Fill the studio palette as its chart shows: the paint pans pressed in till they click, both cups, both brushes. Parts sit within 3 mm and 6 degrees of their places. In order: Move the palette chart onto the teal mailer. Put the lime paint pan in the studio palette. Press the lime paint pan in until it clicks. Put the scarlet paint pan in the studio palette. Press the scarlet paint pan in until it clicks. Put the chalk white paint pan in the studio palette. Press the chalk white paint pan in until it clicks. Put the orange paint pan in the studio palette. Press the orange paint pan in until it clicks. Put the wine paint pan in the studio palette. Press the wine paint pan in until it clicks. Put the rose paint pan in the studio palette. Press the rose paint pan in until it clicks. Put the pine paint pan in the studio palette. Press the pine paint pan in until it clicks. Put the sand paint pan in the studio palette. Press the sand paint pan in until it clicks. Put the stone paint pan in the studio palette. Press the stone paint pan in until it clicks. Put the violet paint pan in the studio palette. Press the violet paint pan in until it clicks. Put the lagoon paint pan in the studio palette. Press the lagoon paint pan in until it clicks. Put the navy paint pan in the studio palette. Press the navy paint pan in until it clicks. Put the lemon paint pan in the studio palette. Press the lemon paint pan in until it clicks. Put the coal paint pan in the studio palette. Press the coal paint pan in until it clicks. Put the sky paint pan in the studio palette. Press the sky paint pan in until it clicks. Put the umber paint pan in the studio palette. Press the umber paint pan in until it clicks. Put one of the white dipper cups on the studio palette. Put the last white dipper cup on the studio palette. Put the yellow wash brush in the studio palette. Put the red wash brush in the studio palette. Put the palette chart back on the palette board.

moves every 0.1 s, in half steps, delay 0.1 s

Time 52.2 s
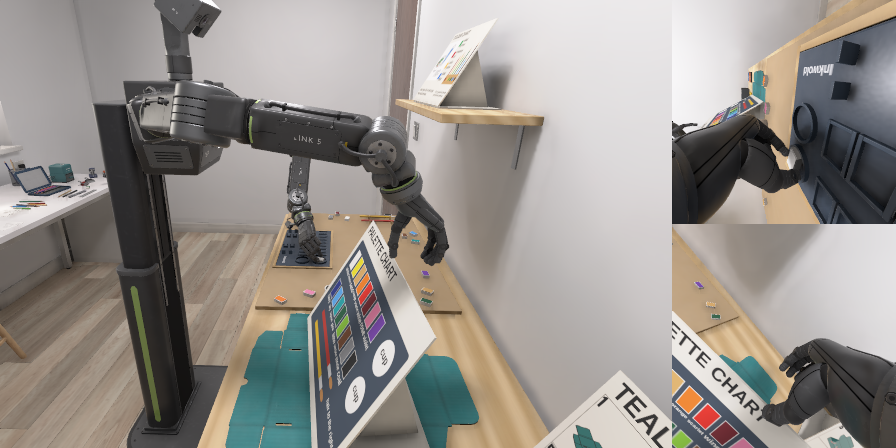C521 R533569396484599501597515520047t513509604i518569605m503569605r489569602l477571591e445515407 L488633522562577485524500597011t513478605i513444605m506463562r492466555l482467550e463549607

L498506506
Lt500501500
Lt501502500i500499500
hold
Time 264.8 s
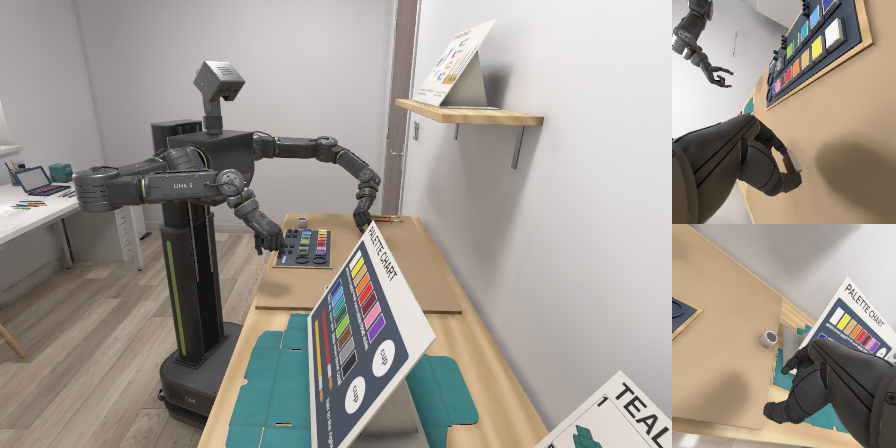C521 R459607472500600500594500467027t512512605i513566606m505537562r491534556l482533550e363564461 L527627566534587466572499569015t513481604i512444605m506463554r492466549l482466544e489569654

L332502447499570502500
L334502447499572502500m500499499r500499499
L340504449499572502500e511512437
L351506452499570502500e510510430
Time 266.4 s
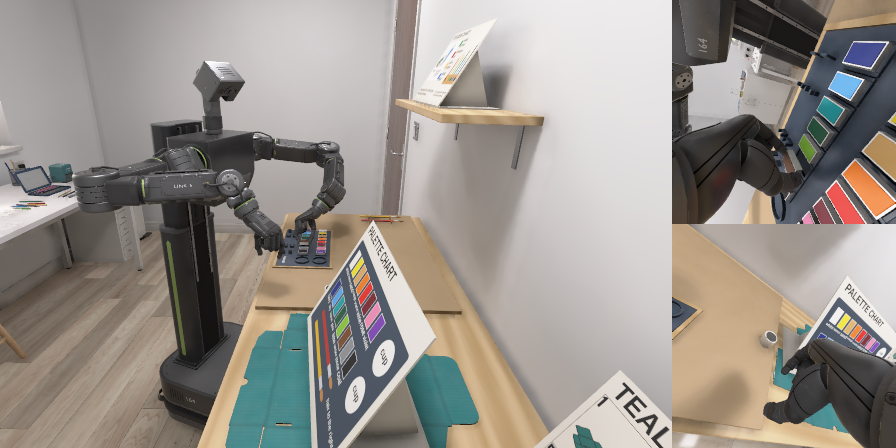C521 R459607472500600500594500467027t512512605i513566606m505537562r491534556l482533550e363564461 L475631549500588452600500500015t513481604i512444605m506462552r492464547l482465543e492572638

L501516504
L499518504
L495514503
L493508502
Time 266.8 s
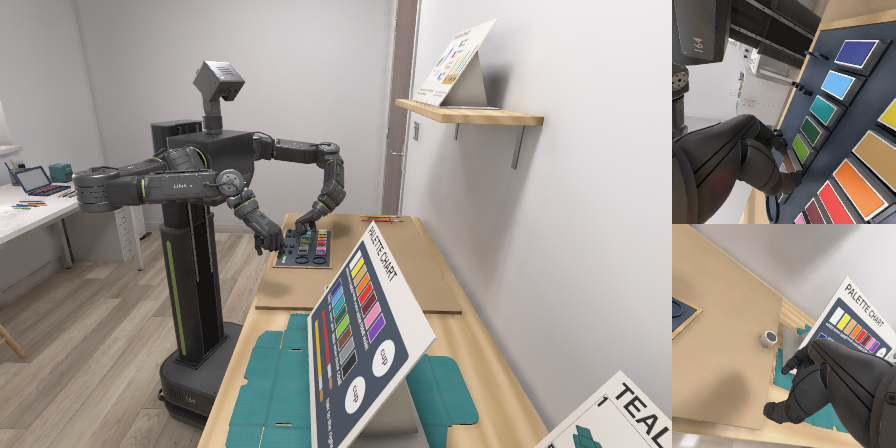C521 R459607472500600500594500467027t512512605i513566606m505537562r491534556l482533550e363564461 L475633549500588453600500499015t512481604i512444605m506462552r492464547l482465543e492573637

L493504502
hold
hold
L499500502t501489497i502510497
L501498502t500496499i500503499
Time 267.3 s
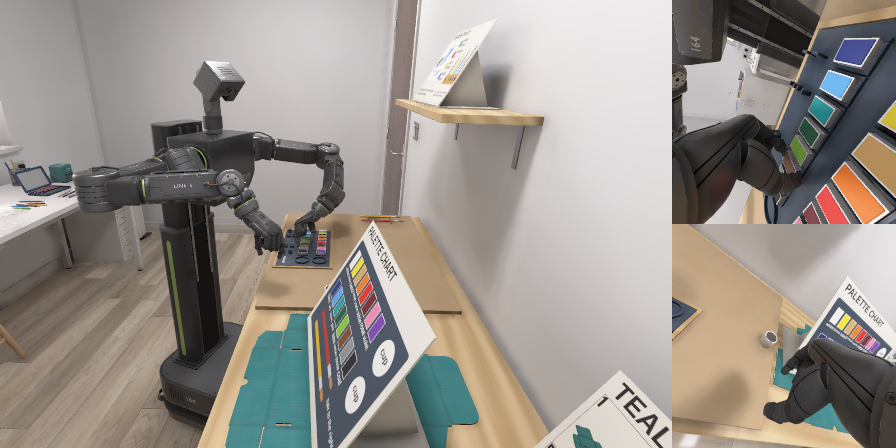C521 R459607472500600500594500467027t512512605i513566606m505537562r491534556l482533550e363564461 L474634549500588453600499499016t512482605i512444605m506462552r492464547l482465543e492574638

Lt500501500i500499500
Li500499500
Lt500502500i500498500
Lt500502500i500498500
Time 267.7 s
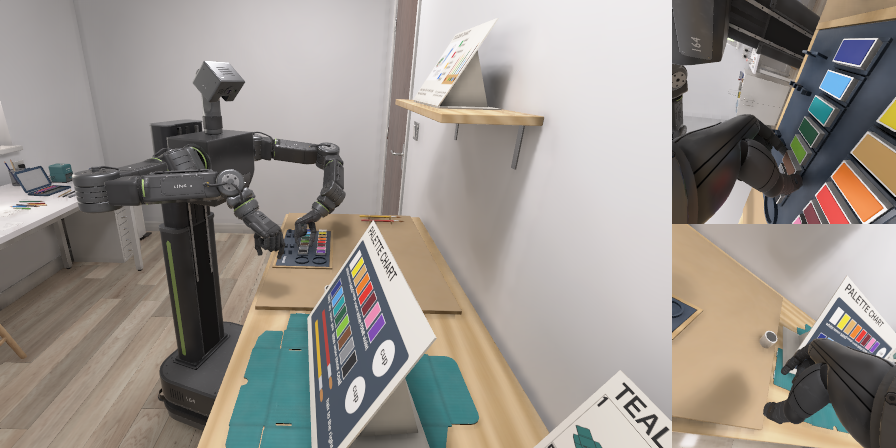C521 R459607472500600500594500467027t512512605i513566606m505537562r491534556l482533550e363564461 L475634549500588453600500499018t512483605i512442605m506462552r492464547l482465543e492574637

Lt500505500i500493500m500500502r500500501l500500501
L499496502t500505500i500492500m500501505r500501504l501502502
L498484501507498496500t500503500r500501503l500501504
L500470500519498493500m500500505r500501506l500501503
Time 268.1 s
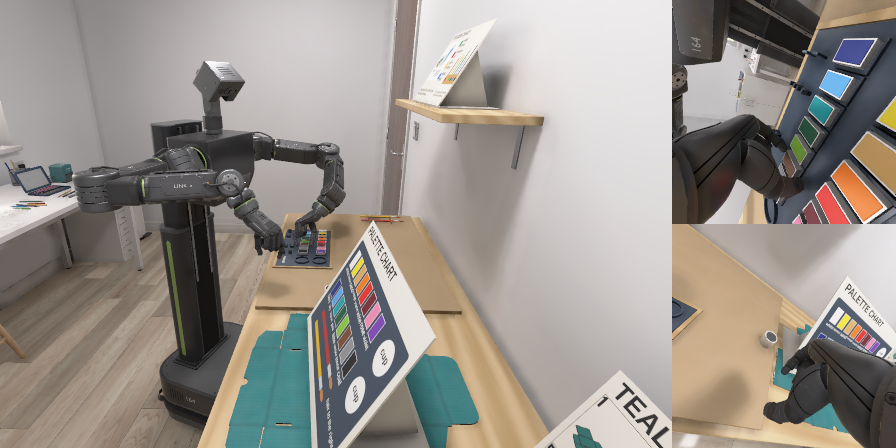C521 R459607472500600500594500467027t512512605i513566606m505537562r491534556l482533550e363564461 L475634549500588453600500499026t512488605i512435605m506463556r492465550l482466544e492574637

L511468497537496485500m500500505r500501504e503438441
L525474492556494478500r500501504l500500501e497426412
L536482489569492473500m500501503r500500502l500500501e487426385
L539486488570492471500l500500501e478434374
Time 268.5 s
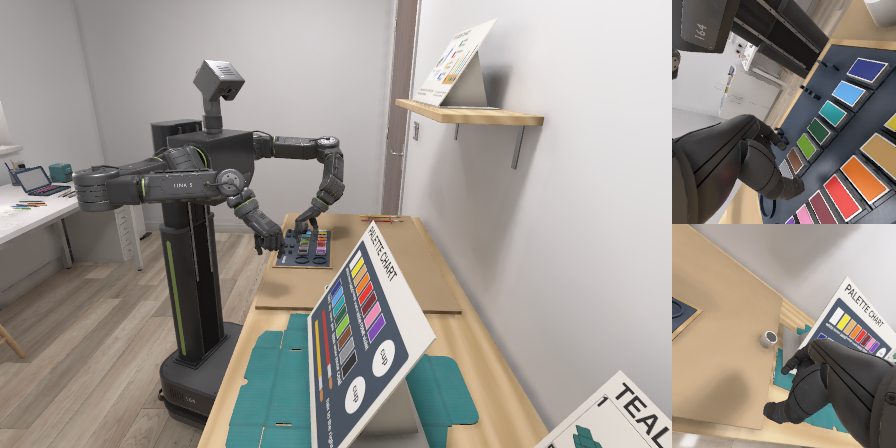C521 R459607472500600500594500467027t512512605i513566606m505537562r491534556l482533550e363563461 L477630549508596472600492500027t512488605i512433605m506463561r492466555l482467547e492566631

L529488491554494477500l500500501e478456403
L518494496l501500501
L506516502l501500502
L501534504
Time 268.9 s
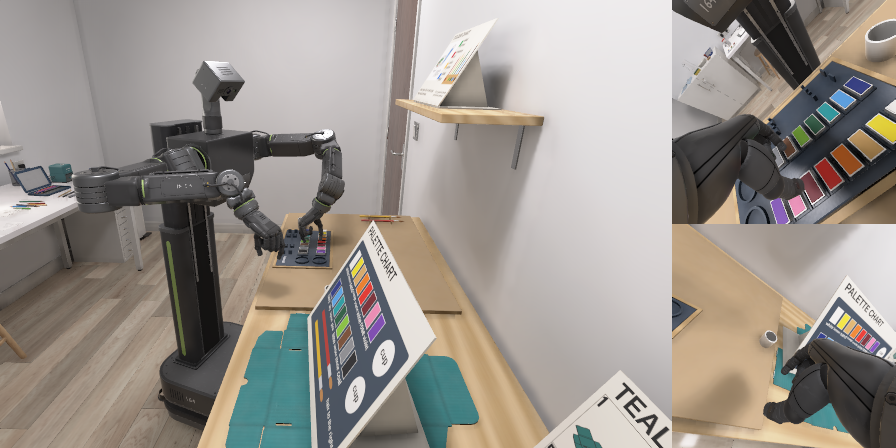C521 R458607471500600500594500467027t512512605i513566606m505537562r491534556l482533550e363564461 L482629548519598499598481499027t512488605i512433605m506464562r492466555l482467548e489558615

L499534504
hold
L506514502i501498501
L508504502i501496501
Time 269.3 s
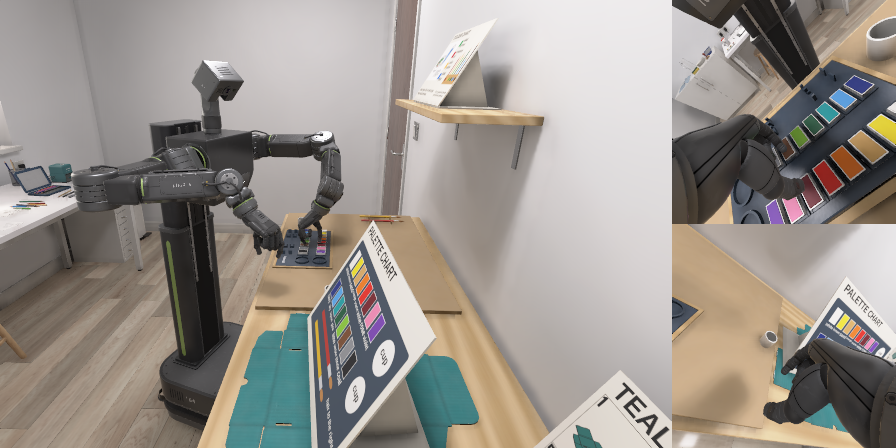C521 R458607472500600500594500467027t512512605i513566606m505537562r491534556l482533550e363563461 L481631548519598500598481499025t512488605i512437604m506464562r492466555l482467550e489560614

L507502504i501495502
hold
L501504504i500497501
hold
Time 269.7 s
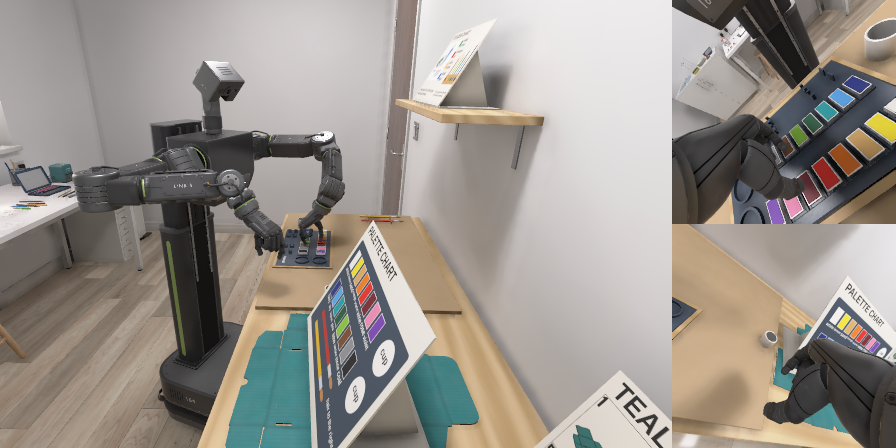C521 R459607472500600500594500467027t512512605i513566606m505537562r491534556l482533550e363564461 L482630548519598500598481499027t512488605i513433606m506464562r492466555l482467550e489560614

hold
hold
R504502540500480500500t500495500i500505500 L501488502
R505506582500460500500t500491500i500509500 L501472504501496498500e498478506
R509510627500444500500 L506460516500474500500e503468528
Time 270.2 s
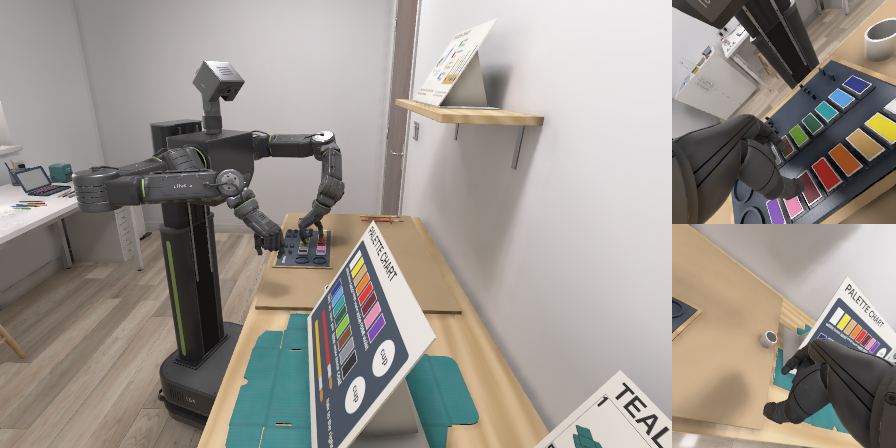C521 R459607472500600500595500468028t512511605i513567606m505537562r491534556l482533550e363564461 L482630548519598500598481499027t512488605i512433606m506464562r492466555l482467550e489560614

R510512656500442500500 L511454530499448504500i500501500e508466556
R512512673500442500500 L518458548498428506500i500502500e511468584
R513514682500444500500 L527464563497418505500e509470606
R513516684500446500500 L534468575497414505500e503470619
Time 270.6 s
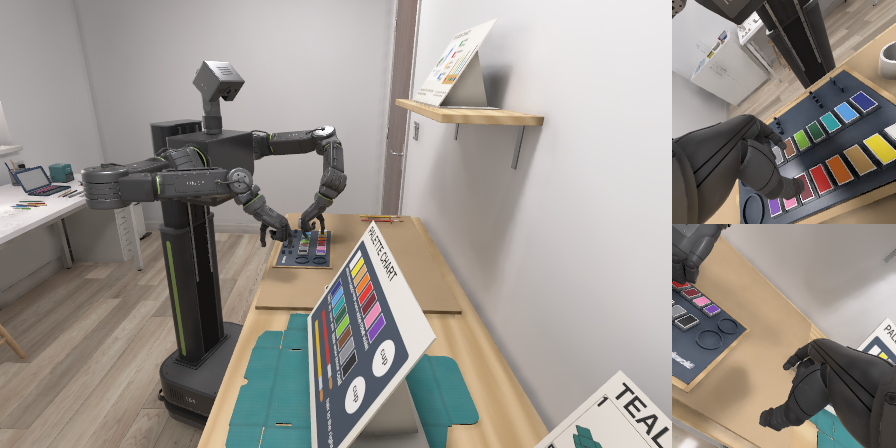C521 R461609493500600500600500498040t512503605i513575606m505537562r491534556l482533550e370561460 L484624551518598504596481520027t512488605i513432606m506464562r492466555l482467550e490555622

R513516684502446501500 L535470584496412507500e495468625
R511516683502448499500 L538472591496412507500e486470629
R511518683502448499500 L539474595496412507500e477472631
R510518685502448499500 L540476598495412505500e468474628
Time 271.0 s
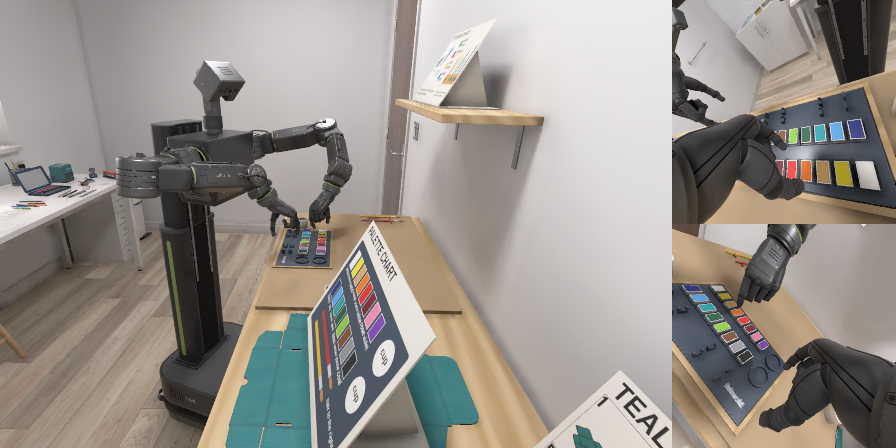C521 R463611521500600499597501526040t512503605i513575606m505537562r491534556l482533550e390554461 L489619564512599510577485562027t512488605i513433606m506464562r492466555l482467550e490549641

R510518685502448501500 L541476600495414505500e460478626
R510518685502448501500 L541478600495414503500e452486626
R510516685502448499500 L541478602495414503500e447510627
R511518683502448499500 L541478602493414502500e442526625
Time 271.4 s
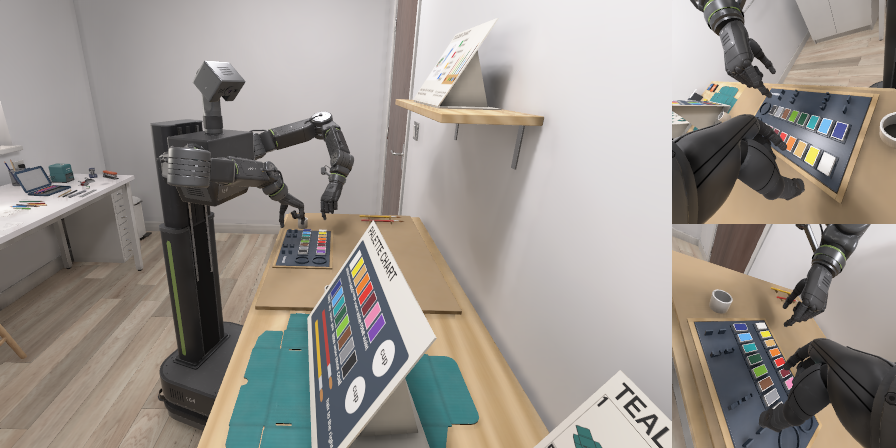C521 R466614549500600499586501551040t512503605i513575606m505537562r491534556l482533550e416551471 L496616579505599511540488591027t512488605i513433606m506464562r492466555l482467550e484545661

R511518683502448499500 L541480602493412502500e437538620
R511518675502446499500 L541480602494412500500e434546609
R510518664502448499500 L541482602494412498500e430546597
R508518639502456499500 L541480600494412498500
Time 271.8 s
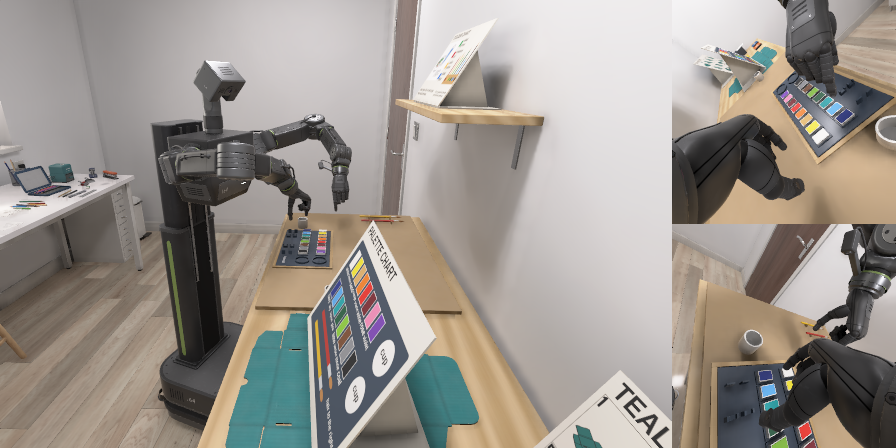C521 R468617577500600499568501573040t512503605i513575606m505537562r491534556l482533550e438551490 L503613595499600508494492600027t512488605i513433606m506464562r492466555l482467550e474550681

R505518611502468499500 L540482598495412497500
R501512573502480499500 L539482595497412497500
L537484593497412497500
L536484588497412495500
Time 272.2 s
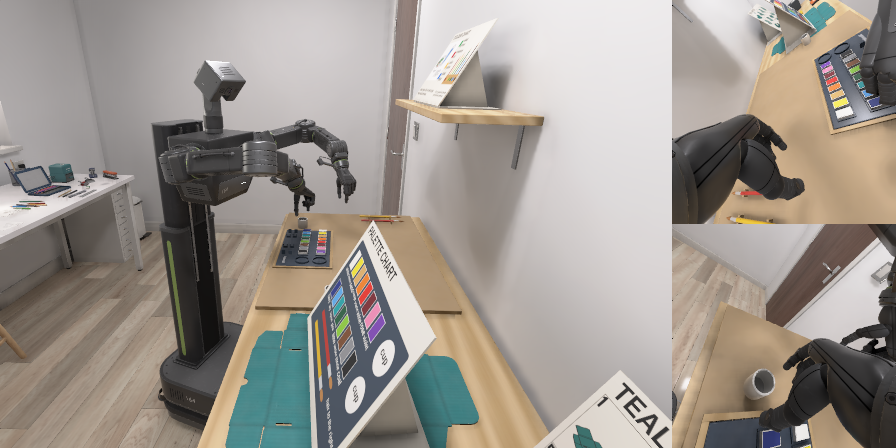C521 R470620597500600499552501586040t512503605i513575606m505537562r491534556l482533550e448553506 L510610611497600503449496586027t512488605i513433606m506464562r492466555l482467550e463557694

L533484584497414495500
L531486579497422495500
L529488570499434496500
L520490549501456496500
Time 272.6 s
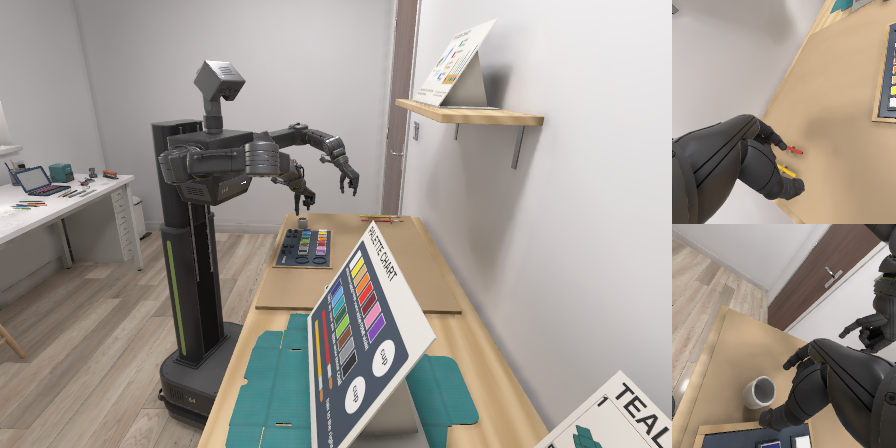C521 R470620599500600500550500586040t512503605i513575606m505537562r491534556l482533550e448553507 L515608625498600500416499554027t512488605i513433606m506464562r492466555l482467550e455561700

hold
hold
L499498502
hold
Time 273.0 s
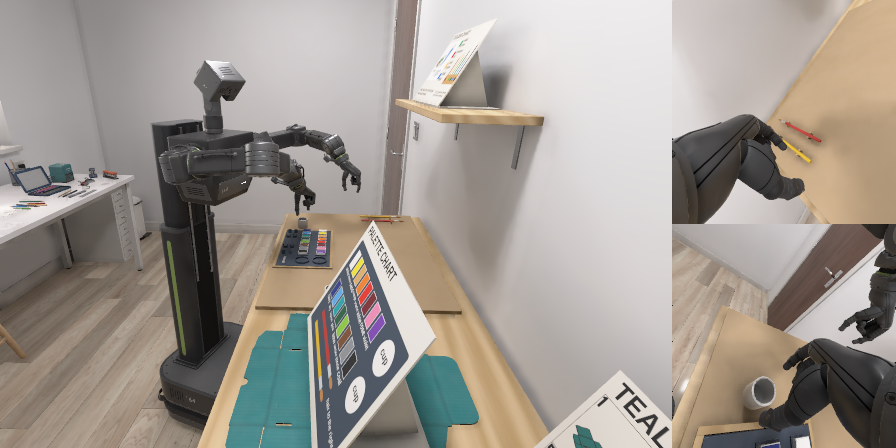C521 R470620599500600500550500586040t512503605i513575606m505537562r491534556l482533550e448553507 L518607631500600500407500537027t512488605i513433606m506464562r492466555l482467550e453563702

L498498499500500500500
R498504499t500502500i500498500 L496498499
R498534501t500505500i500496500
R497562505502500501500
R497566505t500504500i500496500
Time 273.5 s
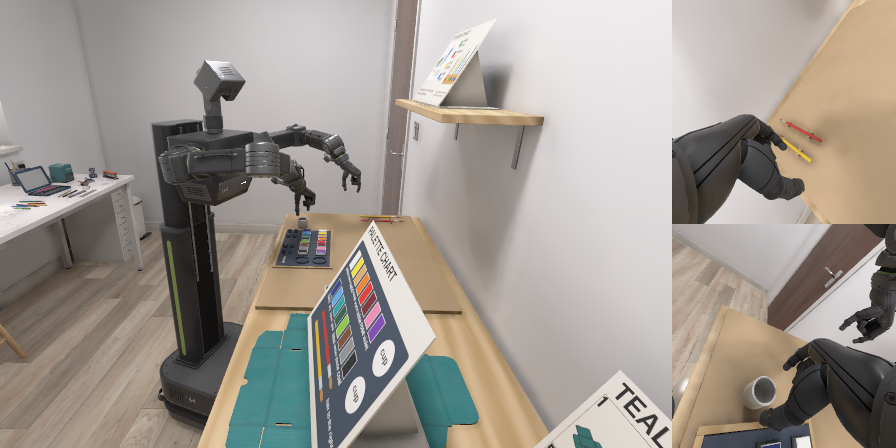C521 R470622599500600500550500586038t512505605i513573606m505537562r491534556l482533550e449554508 L518607631500600500407500537027t512488605i513433606m506464562r492466555l482467550e453563702

R497550503t500503500i500496500
R498528499t500503500i500496500
R496512499t500503500i500496500
Rt500504500i500495500
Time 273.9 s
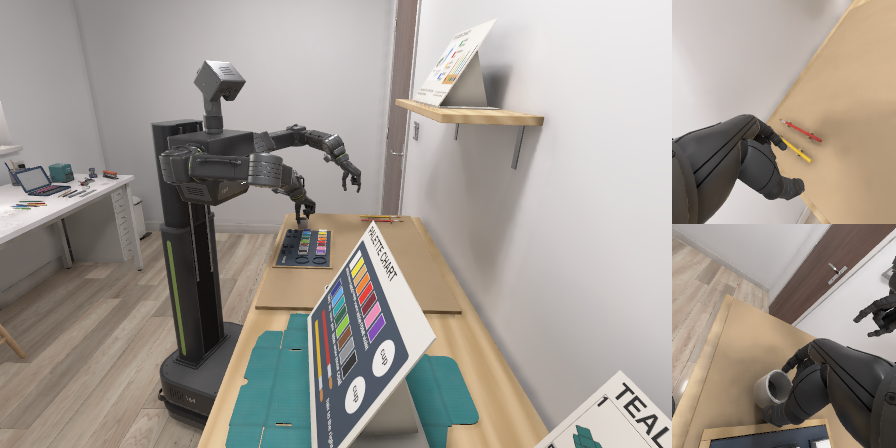C521 R470631599500600500550500586031t512509605i513568606m505537562r491534556l482533550e450562508 L518607631500600500407500537027t512488605i513433606m506464562r492466555l482467550e453563702

Rt500504500i500495500
Rt500504500i500494500
Rt500504500i500494500
Rt501500500i500499500
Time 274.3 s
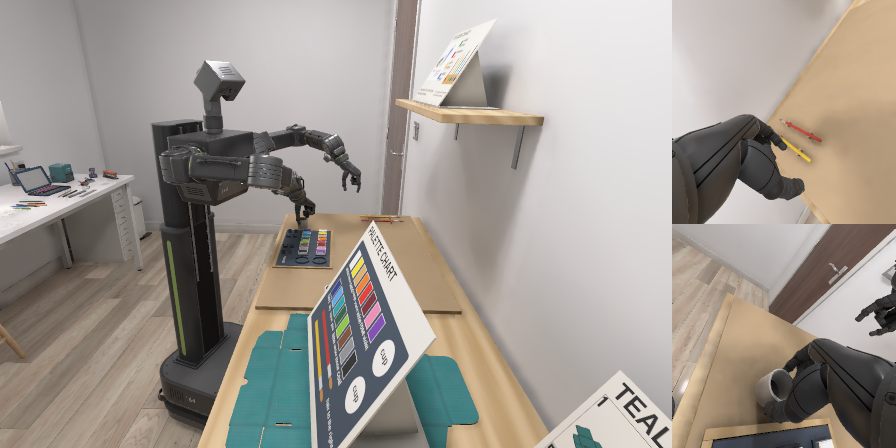C521 R470631599500600501550500586024t512513605i513563606m505537562r491534556l482533550e450562508 L518607631500600500407500537027t512488605i513433606m506464562r492466555l482467550e453563702

Rt501505499i501495499r500500499
R498496499t501510499i501490498m500500498r500500497l501500498
R498484499t500513498i501487497m500500497
R498468491
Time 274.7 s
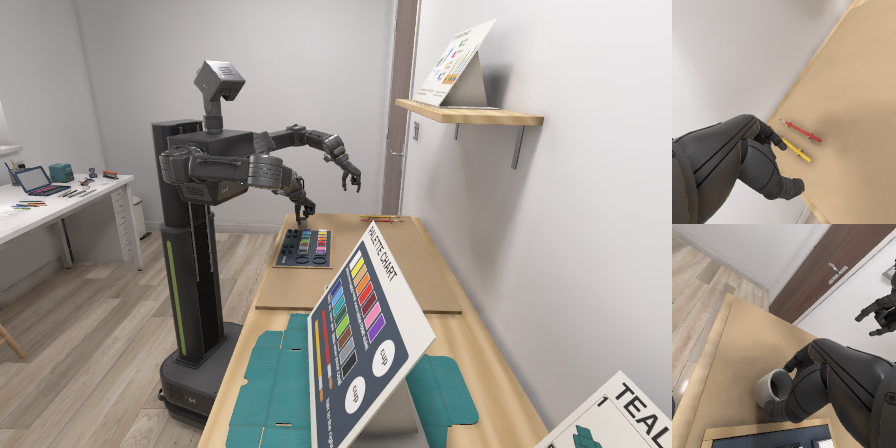C521 R470631599500600501550500586022t513514604i513561605m505537561r491534554l482533549e450562508 L518607631500600500407500537027t512488605i513433606m506464562r492466555l482467550e453563702

R501452451t500513498i501487497m500500497r500500498l501500498
R505444404r500500498
R507448357m500500497r500500498l500500498e427438387
R508462330e408448374
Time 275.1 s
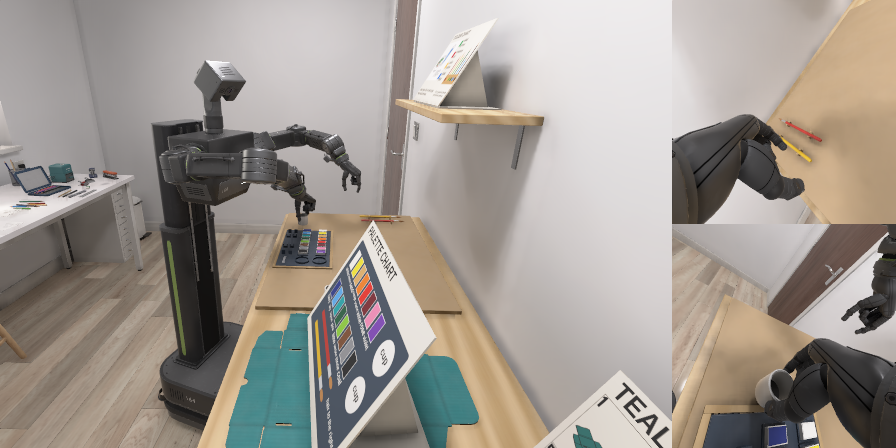C521 R471624591500600500550499586022t512514604i512561605m505537557r492534552l483533546e447557503 L518607631500600500407500537027t512488605i513433606m506464562r492466555l482467550e453563702

R509474318m500500497r500500498l500500498
R510484314
R511492311
R510498310t501514498m500501498r500501498l500501499
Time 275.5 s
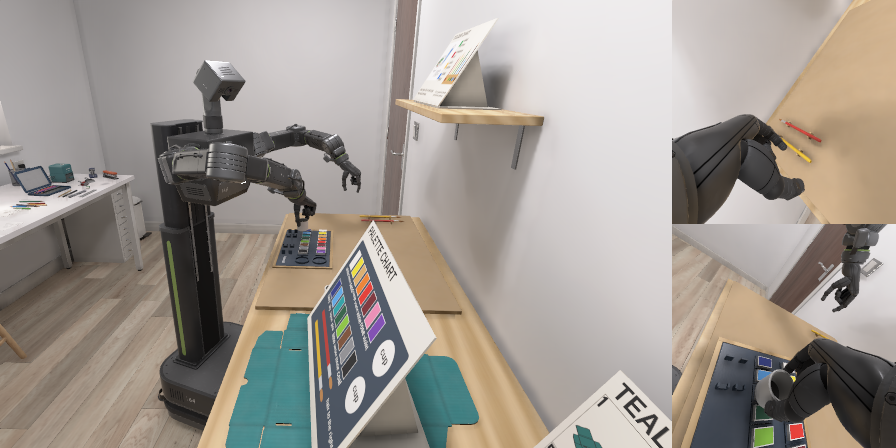C521 R473620563500600501550499586022t512514605i512561605m505537554r492534550l482533544e431551483 L518607631500600500407500537027t512488605i513433606m506464562r492466555l482467550e453563702

R510502316
R507506326
R507512351e417534455
R504516379
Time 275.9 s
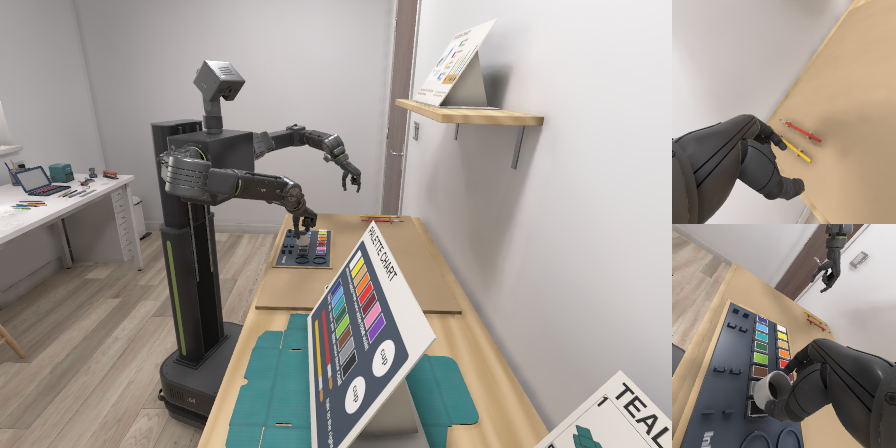C521 R475620535500600501550499586022t512514605i512561605m505538553r492535548l482534544e412556468 L518607631500600500407500537027t512488605i513433606m506464562r492466555l482467550e453563702

R503518420
R501516457
R498512483
hold
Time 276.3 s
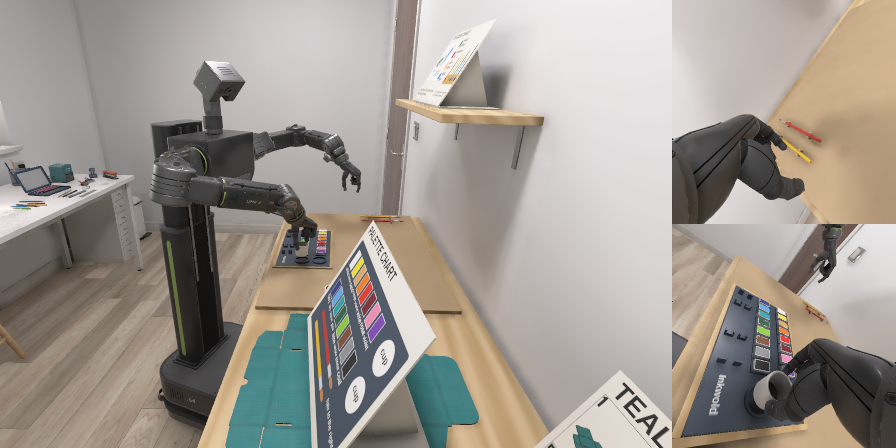C521 R475623523500600501550499587022t512514605i512561605m505538553r492535548l482534544e404560464 L518607631500600500407500537027t512488605i513433606m506464562r492466555l482467550e453563702

hold
hold
hold
R500512500499500502500
R502524501499500504500
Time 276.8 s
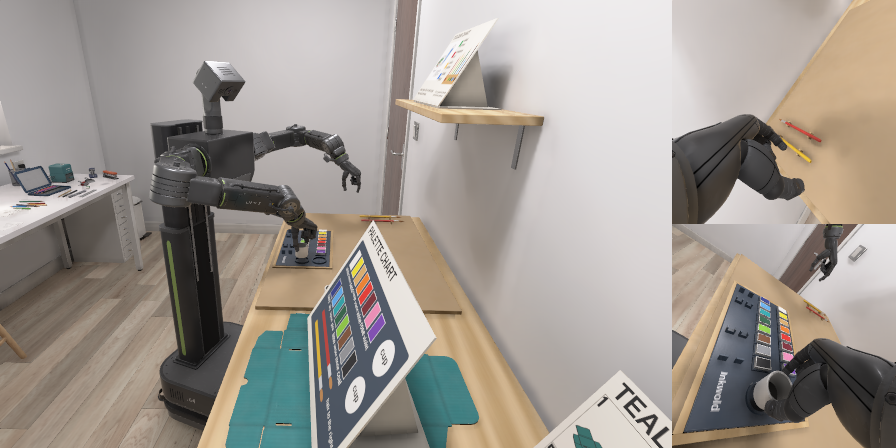C521 R475624522500600501550500586022t512514605i512561605m505538553r492535548l482534544e404560464 L518607631500600500407500537027t512488605i513433606m506464562r492466555l482467550e453563702

R502534501
R502536501t500513497r500501499l500501499
R500526500
hold
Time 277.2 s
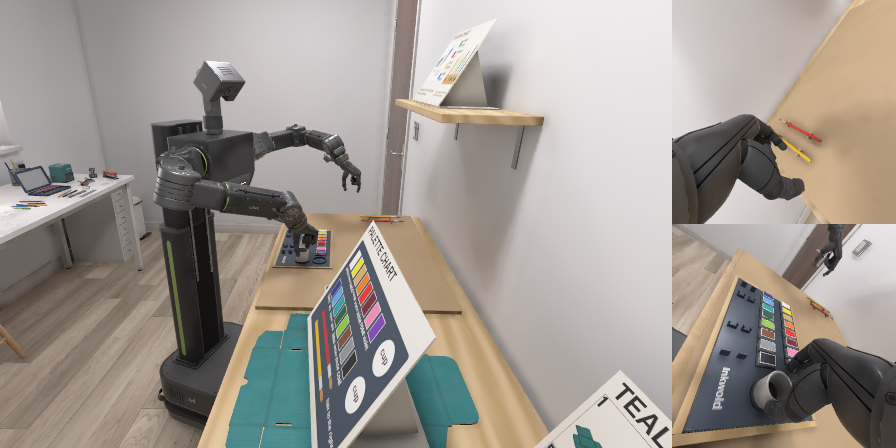C521 R476629522498600500550501586022t512514604i512560605m505538553r492535548l482535543e406562465 L518607631500600500407500537027t512488605i513433606m506464562r492466555l482467550e453563702

hold
L500500500
hold
hold
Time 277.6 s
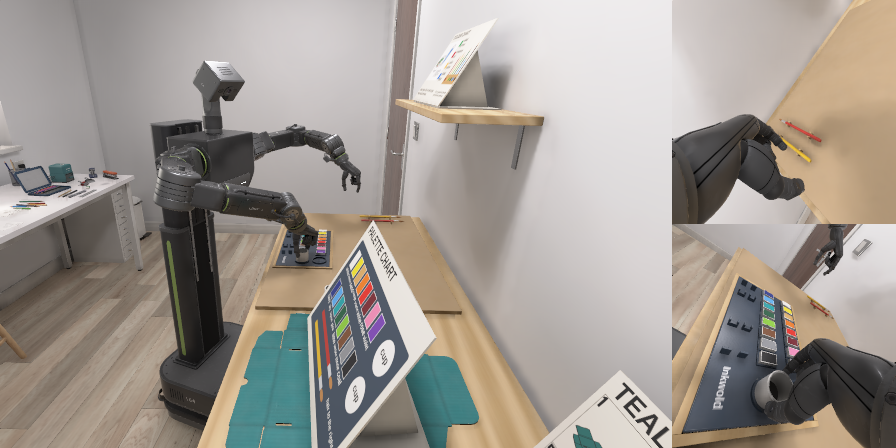C521 R476629523498600500550501586023t512514604i512560605m505538553r492536547l482535543e406563465 L518607631500600500407500537027t512488605i513433606m506464562r492466555l482467550e453563702

Rt500510499i502491499
R498504499t500503500i501497500
Rt500499500i500501500
R498502499t500499500
Rt500498500i499502500
Rt500498500i500502500
